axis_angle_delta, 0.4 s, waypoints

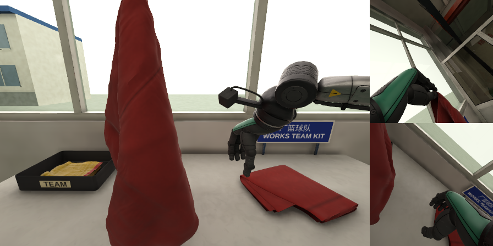R 561 -141 1019, -1 5 -100, 100 8 -1, 57, tips 15 11 125, 21 83 125, 4 83 125, -13 83 122, -28 86 109. L 540 103 1434, 27 -89 -36, -13 34 -93, 0, tips 15 -40 125, 22 -52 126, 2 -47 124, -12 -47 122, -28 -49 109. Base. Head 0 -2. Camera 227 0 1211, 97 0 -25, 0 -100 0

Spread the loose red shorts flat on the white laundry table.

right position: 0.0 0.0 0.0; gripper: 5.7; thumb: 0.0 0.1 0.0; index: 0.0 0.0 0.0; middle: 0.0 0.0 0.0; ring: 0.0 0.0 0.0; little: 0.0 0.0 0.0
left position: -1.3 -0.5 0.6; rotation: -0.16 0.01 -0.99 8.2; gripper: 0.0; thumb: 0.4 -3.7 -1.9; index: -0.4 2.4 -1.1; middle: 0.2 0.8 -0.4; ring: 0.0 0.0 0.0; little: 0.0 0.1 0.0
base: 0.0 0.0 0.0
head: 0.0 0.1
